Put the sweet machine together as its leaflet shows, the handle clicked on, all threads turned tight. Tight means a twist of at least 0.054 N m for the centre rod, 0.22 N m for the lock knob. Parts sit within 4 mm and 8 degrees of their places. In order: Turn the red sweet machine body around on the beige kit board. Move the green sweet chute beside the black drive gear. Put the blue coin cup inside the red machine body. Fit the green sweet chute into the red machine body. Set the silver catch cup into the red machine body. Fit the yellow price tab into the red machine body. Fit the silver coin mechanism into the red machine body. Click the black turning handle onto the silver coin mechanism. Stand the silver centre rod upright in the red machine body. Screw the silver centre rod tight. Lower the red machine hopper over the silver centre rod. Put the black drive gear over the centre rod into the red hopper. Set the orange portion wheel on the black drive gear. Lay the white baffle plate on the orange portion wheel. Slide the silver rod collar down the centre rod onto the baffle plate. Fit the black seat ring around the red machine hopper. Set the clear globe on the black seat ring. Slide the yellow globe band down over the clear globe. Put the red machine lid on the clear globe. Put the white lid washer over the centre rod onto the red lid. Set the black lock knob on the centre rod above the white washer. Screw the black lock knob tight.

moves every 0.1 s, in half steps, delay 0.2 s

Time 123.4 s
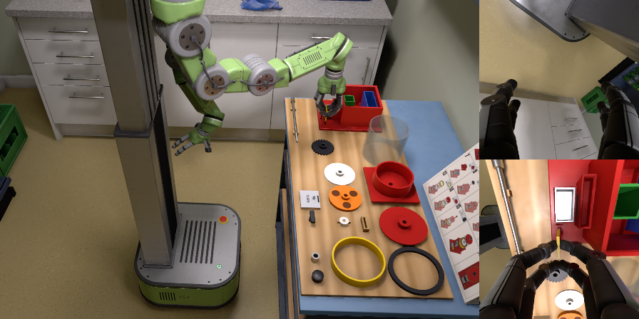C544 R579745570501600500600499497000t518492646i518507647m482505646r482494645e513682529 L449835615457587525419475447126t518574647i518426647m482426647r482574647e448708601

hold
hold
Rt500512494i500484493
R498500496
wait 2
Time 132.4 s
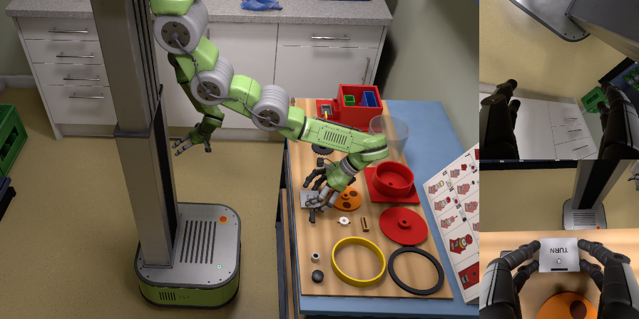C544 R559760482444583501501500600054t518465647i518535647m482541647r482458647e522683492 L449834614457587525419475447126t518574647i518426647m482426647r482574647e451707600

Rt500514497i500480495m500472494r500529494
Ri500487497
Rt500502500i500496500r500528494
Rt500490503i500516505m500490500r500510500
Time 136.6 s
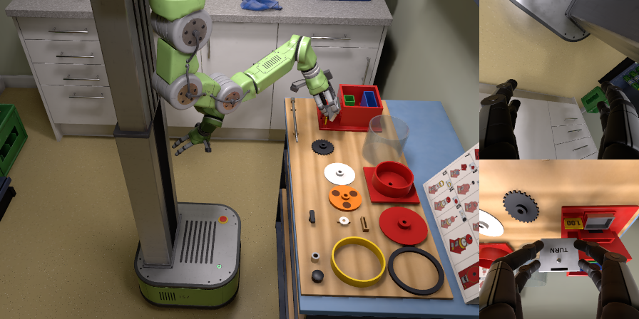C544 R582735574561579497504501600046t518469647i518531646m482539647r482460648e489692521 L449834614457587525419475447126t518574647i518426647m482426647r482574647e450707600

R515500579501498472500
R511508553501498484500
R506510522
R502510502
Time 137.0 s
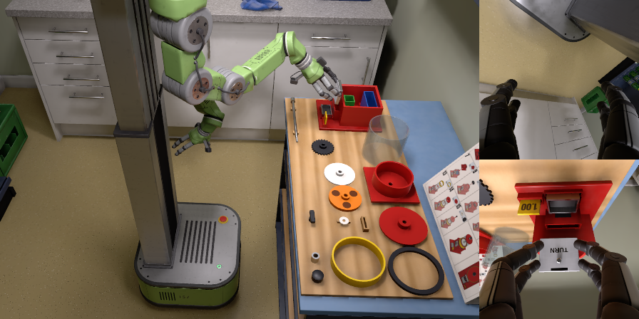C544 R586735589573568497504500600046t518469647i518531646m482539647r482460648e491692531 L449835615457587525419475448126t518574647i518426647m482426647r482574647e450707600

R499508494
R500506496
R498504498
R498502498
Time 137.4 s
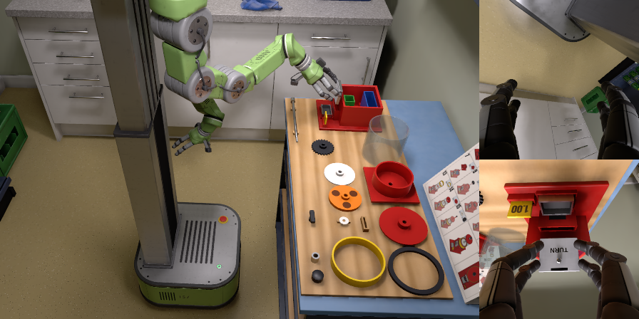C544 R586737589574568497503500600046t518469647i518531646m482539647r482460648e491692531 L449834614457587525419475447126t518574647i518426647m482426647r482574647e450707600

R498500498
R500500498
hold
hold
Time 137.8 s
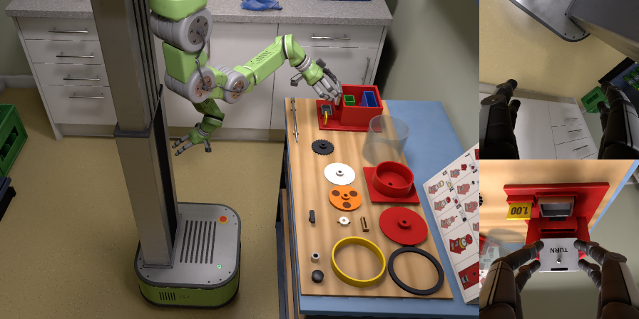C544 R586738589574568497503500600046t518469647i518531646m482539647r482460648e491692531 L449835615457587525419475448126t518574647i518426647m482426647r482574647e450707600

hold
R498510496501500490500
R500520496500502482500
R497526494499500484500e489524495
R500522496499500490500
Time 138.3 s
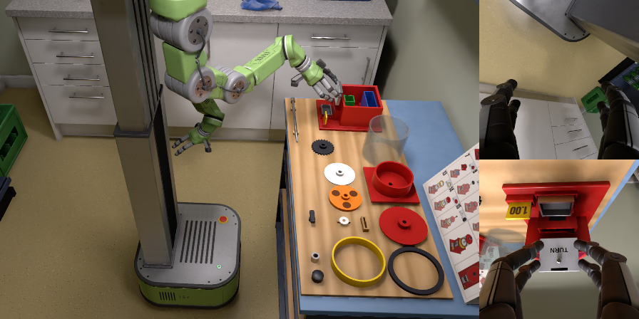C544 R586740589576564497504500600046t518469647i518531646m482539647r482460648e490694531 L449835615457587525419475447126t518574647i518426647m482426647r482574647e450707600

R498524498
R498518500
R498520498
R498516498
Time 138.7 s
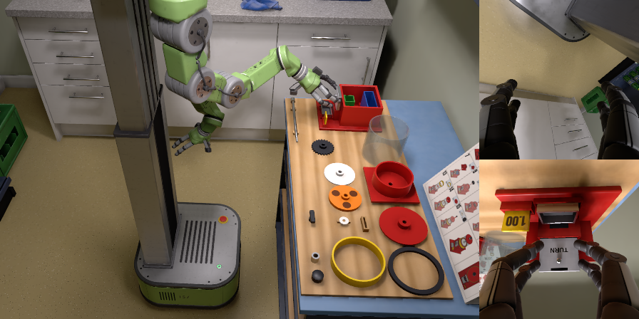C544 R587745589580560497504500600046t518469647i518531646m482539647r482460648e490696531 L449834615457587525419475448126t518574647i518426647m482426647r482574647e450708600

R498508496
hold
hold
hold
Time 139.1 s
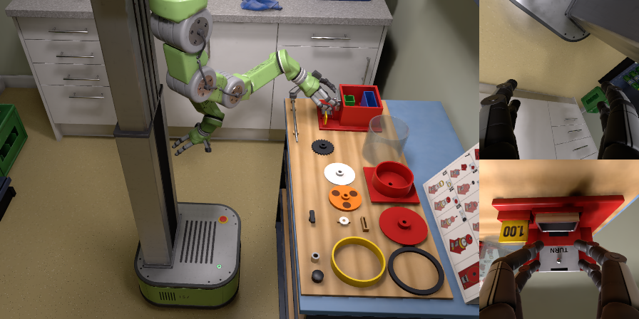C544 R587747589580560497504500600046t518469647i518531646m482539647r482460648e490696531 L449835615457587525419475447126t518574647i518426647m482426647r482574647e450708600

hold
hold
R500500496
hold
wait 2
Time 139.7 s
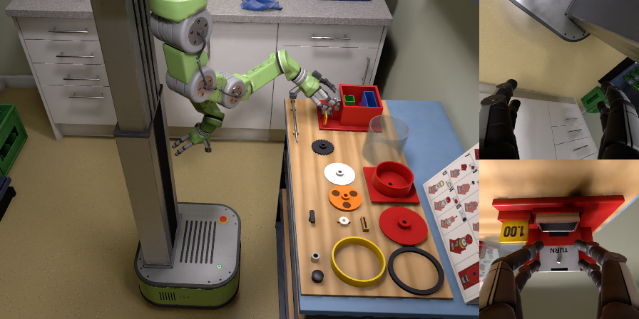C544 R587748589580560497504500600046t518469647i518531646m482539647r482460647e490696531 L449835615457587525419475447126t518574647i518426647m482426647r482574647e450708600

Rt500492500i500508500m500462488r500539488
Rt500486499i500514500m500467490r500533490
Rt500484499i500516500m500471492r500529492
Rt500489500m500472493r500527493
Rm500473493r500525493
Rm500474494r500524494
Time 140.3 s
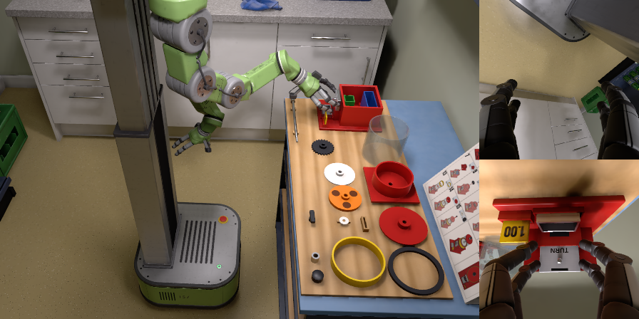C544 R587748588580560497504500600073t518455646i518544647m482541647r482461647e490697531 L449835615457587525419475447126t518574647i518426647m482426647r482574647e450708600

Rm500476495r500522495
Rm500477496r500521496
Rm500479496r500519496
Rm500480496r500518497
Rm500481497r500516497
Rm500483497r500515498
Rm500484498r500513498
Rm500485498r500512498
Rm500487499r500510499
Rm500488499r500509499
Rm500489499r500508499
Rm500491499r500506500
Rm500492500r500505500
Rm500493500r500503500
Rm500495500r500502500
Rm500496500r500501500
Rm500497500r500499500
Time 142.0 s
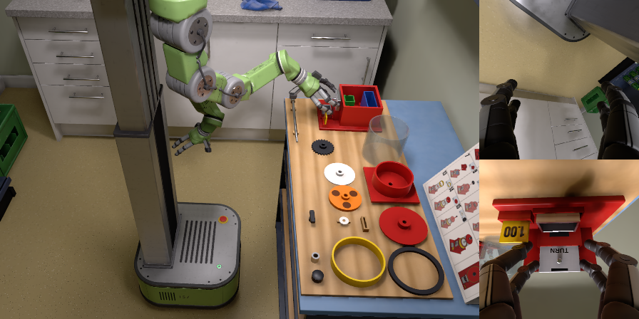C544 R587748589580560497504500600080t518451647i518548646m482542647r482458647e490697531 L449835615457587525419475447126t518574647i518426647m482426647r482574647e450708600

Rm500498500r500499500
Rm500499500r500498500
Rm500501500r500497500
Rm500502500r500495500
Rm500502500
Rm500503500
Rm500504500r500498500
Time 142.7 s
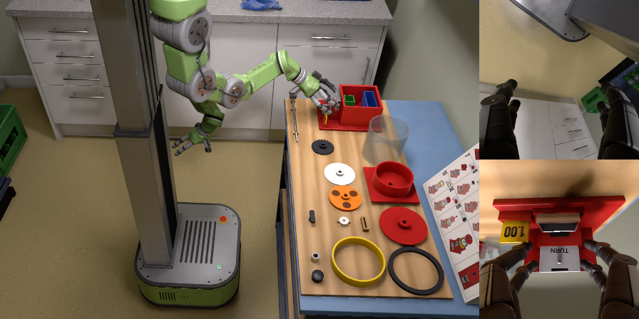C544 R587748588580560497504500600080t518451647i518548646m482544647r482454647e490697531 L449835615457587525419475448126t518574647i518426647m482426647r482574647e450708600

hold
hold
hold
R481486494m500501500
R464476483502502500500
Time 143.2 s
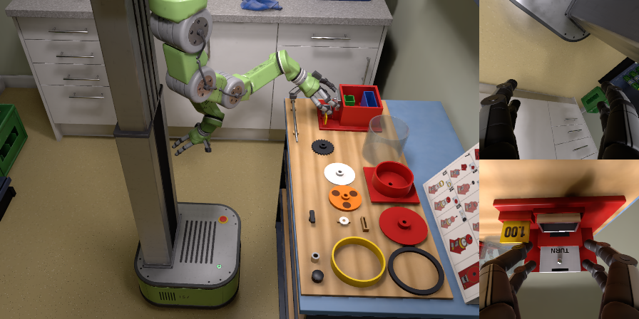C544 R587748588580560497504500600080t518451647i518548646m482547647r482452647e490697531 L449835615457587525419475447126t518574647i518426647m482426647r482574647e450708600

R460476453511508507500
R465480423521516514500t500503500i500497500m500497500r500503500
R473486400528524520500t500509500i500491500m500492500r500508500
R478494388530528523500t500512500i500488500m500488500r500512500
